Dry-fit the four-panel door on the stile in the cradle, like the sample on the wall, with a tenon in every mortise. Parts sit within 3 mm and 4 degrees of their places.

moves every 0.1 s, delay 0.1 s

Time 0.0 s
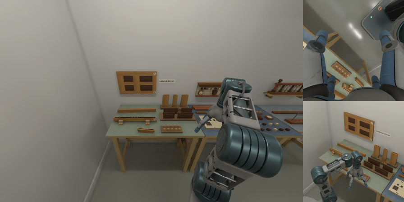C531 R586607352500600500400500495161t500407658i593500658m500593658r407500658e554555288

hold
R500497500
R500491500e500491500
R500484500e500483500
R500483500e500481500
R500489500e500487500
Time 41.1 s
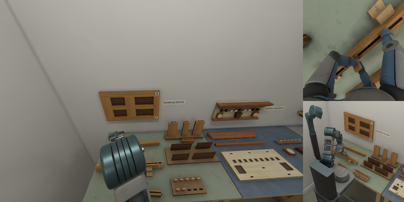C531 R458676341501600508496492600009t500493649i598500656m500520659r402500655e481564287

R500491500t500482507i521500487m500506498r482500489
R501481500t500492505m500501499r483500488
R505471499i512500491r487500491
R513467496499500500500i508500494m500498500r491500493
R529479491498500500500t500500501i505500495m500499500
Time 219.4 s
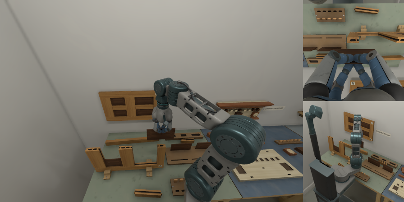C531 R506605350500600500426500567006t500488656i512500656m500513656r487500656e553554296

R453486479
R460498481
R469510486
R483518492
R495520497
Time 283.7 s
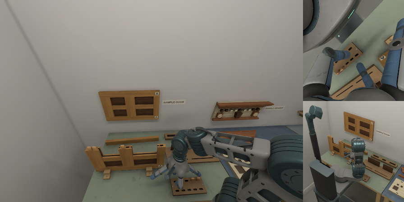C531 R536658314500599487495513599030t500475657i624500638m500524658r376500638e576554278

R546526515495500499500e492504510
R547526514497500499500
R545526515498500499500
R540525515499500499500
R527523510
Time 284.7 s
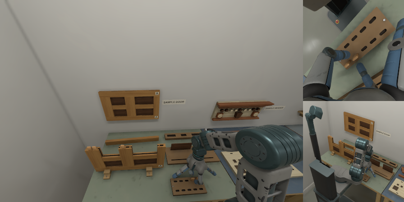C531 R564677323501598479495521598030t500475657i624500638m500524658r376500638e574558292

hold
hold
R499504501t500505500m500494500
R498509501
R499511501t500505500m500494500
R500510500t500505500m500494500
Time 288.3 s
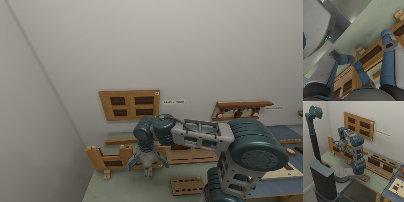C531 R489630317500600500495500600000t500492654i598500656m500511657r402500655e554555295

R460481532t500530477m500449442r501500500
R464483538
R468485541
R472487539
R479496530
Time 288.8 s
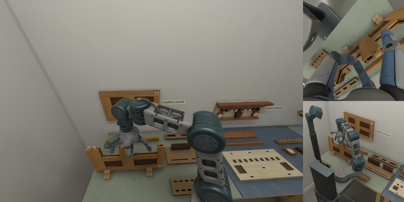C531 R469620334500600499495501600000t500491654i598500656m500510657r403500655e534559308

R488504519t500529477m500449440
R495505509
Re498505499
hold
hold
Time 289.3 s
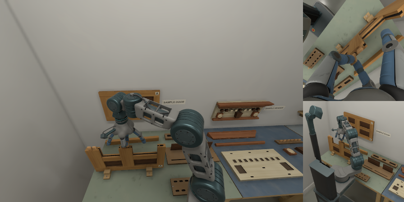C531 R465621341500600500495500600000t500491654i598500656m500510657r403500655e529562311

R501502502
R500504503
R500506501501500500500
R500507499502500500500
R501508498504500500500t500529478m500449439
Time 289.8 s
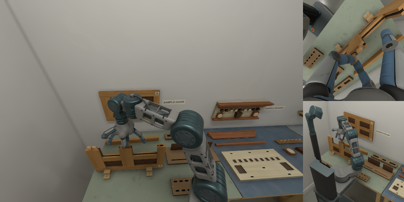C531 R465623342500600501495499600000t500491654i598500656m500510657r403500655e529562310

R501509498504500500500
R501511498503500500500
R501514499
R501518500
R501521500t500532473m500450445
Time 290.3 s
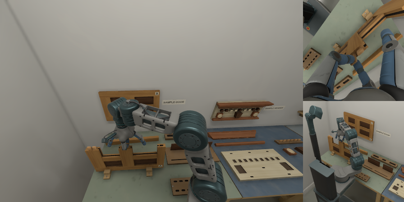C531 R464625342498600506495494600000t500492654i597500656m500510657r403500655e530560308

R501524500
R501524500
R501516499
hold
hold
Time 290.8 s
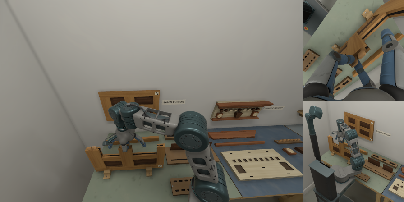C531 R464629342498600507495493600000t500492654i597500656m500511657r403500655e530561308

R500508500t500517489m500469478
R500502500t500500501m500500501
R500501501t500498500m500502500
R500501500t500497500m500503500
Rt500498499
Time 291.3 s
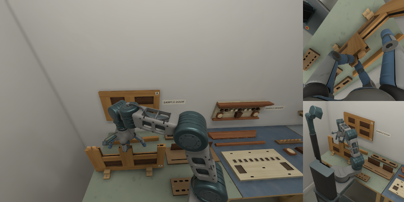C531 R465628341499600506495494600005t500490655i597500656m500513658r403500655e530561307

R500500500t500498500i502500499m500502499r498500499
R499495501496500500500i503500498m500503499r497500498
R499490502494500499500
R501492503t500500501i509500495m500502500r491500496
Rt500498502i513500492r486500493
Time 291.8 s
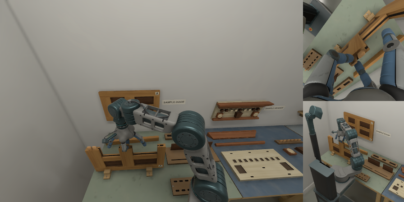C531 R465626342500600500495500600010t500487654i600500654m500516657r401500654e529562310

Rr487500493
Rt500498501i510500494r490500494
Rt500498501i510500493r490500493
Rt500498501i509500494r491500493
Rt500502501i509500492m500496500r491500493
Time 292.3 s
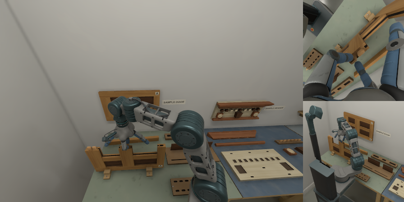C531 R465626342500600500495500600013t500485656i617500644m500517657r383500644e529562310

Rt500503501m500496501
Rt500504501
Rt500505500m500496500
Rt500505500m500495500
Rt500501499m500498499
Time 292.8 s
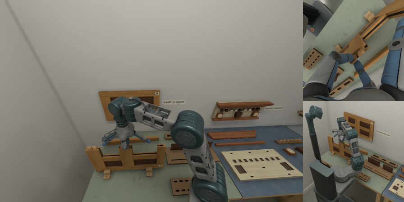C531 R465626342500600500495500600006t500489658i624500638m500513658r376500638e529562310

Rt500515490i498500502m500476485r502500501
Rt500529478i495500504m500458464r505500504
Rt500537468i493500506m500450445r507500506
Ri493500506m500450446r507500505
Rt500535470i493500505m500451447r507500505
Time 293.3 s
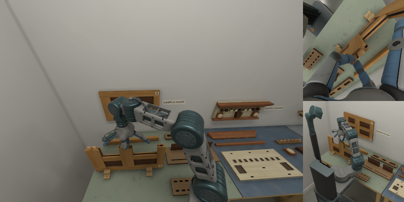C531 R465626342500600500495500600000t500491656i619500642m500511657r381500642e529562310

Ri493500505r507500505
Ri493500505r507500505
Ri493500505r507500505
Ri493500505r507500505
Rt500534471i493500504r507500504
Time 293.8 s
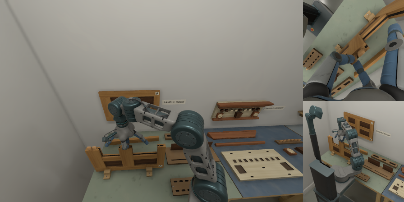C531 R465626342500600500495500600000t500491656i609500650m500511657r391500650e529562310

Ri496500502r508500504
hold
R500502500i497500502r506500503
R501506499i496500502m500451446
R501510499
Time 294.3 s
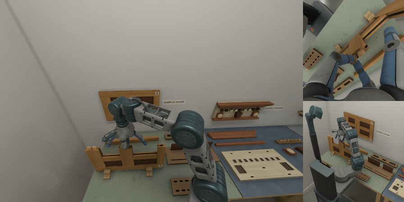C531 R465626342500600500495500600000t500491656i603500654m500511657r401500655e529562310

R500515500
R500518501t500535471i498500501m500451448
R501521500
R501519500
hold
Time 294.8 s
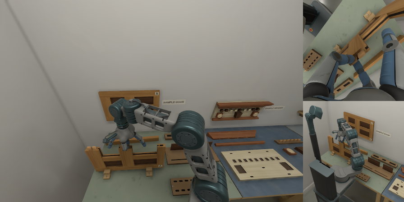C531 R464628342499600501495499600000t500492655i599500655m500511656r403500656e530562310

hold
R500509500t500519487m500470478
R500502500t500501500m500500501
R500501500t500498500m500502500
Rt500496500m500504500
